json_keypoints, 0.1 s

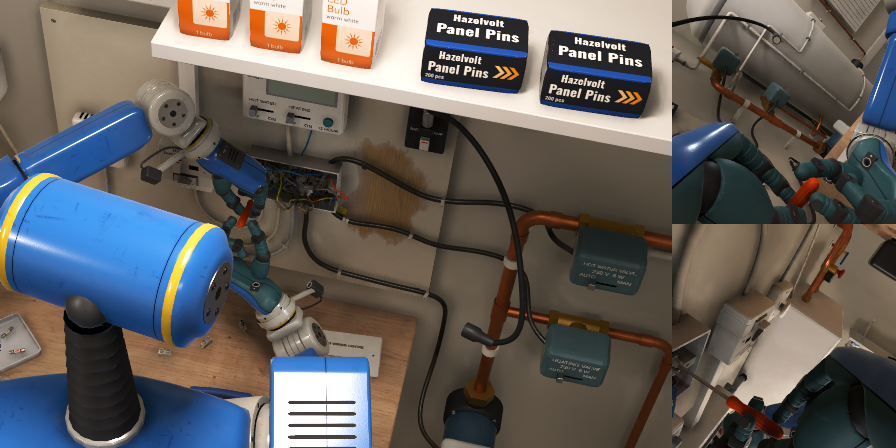R 589 -75 290, 21 1 98, 17 98 -5, 7, tips 15 31 124, 16 62 125, 7 44 74. L 615 -78 300, 16 -8 -98, 17 98 -5, 0, tips 15 -38 124, 16 -56 125, 6 -45 63. Camera -590 -215 1515, 70 0 -71, 6 -100 6
{"right": {"points": [563.7, -77.0, 172.5, 586.9, -88.8, 290.4, 591.6, -61.7, 289.0], "thumb": [15.3, 30.5, 124.5], "index": [15.8, 62.5, 125.1], "middle": [6.6, 43.6, 74.0]}, "left": {"points": [595.4, -68.9, 418.0, 616.6, -68.5, 299.5, 613.2, -88.2, 300.5], "thumb": [15.0, -37.9, 123.6], "index": [16.1, -56.4, 125.0], "middle": [6.1, -45.1, 62.8]}}

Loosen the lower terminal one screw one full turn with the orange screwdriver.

{"right": {"points": [566.6, -75.3, 172.9, 589.8, -89.6, 290.6, 594.5, -62.5, 289.7], "thumb": [15.5, 31.0, 124.0], "index": [15.8, 62.4, 125.0], "middle": [6.5, 43.7, 73.3]}, "left": {"points": [597.4, -70.0, 418.5, 618.7, -69.4, 300.0, 615.3, -89.1, 301.0], "thumb": [19.2, -69.9, 107.6], "index": [23.0, -24.5, 106.5], "middle": [6.0, -45.0, 63.4]}}
